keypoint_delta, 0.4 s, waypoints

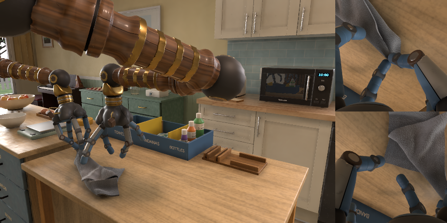R -191 349 846, 0 100 0, -79 0 61, 40, tips 0 -30 179, 138 0 162, 0 29 179, -139 0 161. L -373 362 945, 25 95 -19, -83 10 -55, 1, tips 0 5 176, 75 0 179, -1 -15 178, -139 0 161. Base. Camera 437, 0 23 97, 100 0 0

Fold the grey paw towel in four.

R499508502496499496500499501t500500500i501500500m500500500r500500500 L500500500504500503496500498t500490493i500500500m501513493r500500500 B500500500
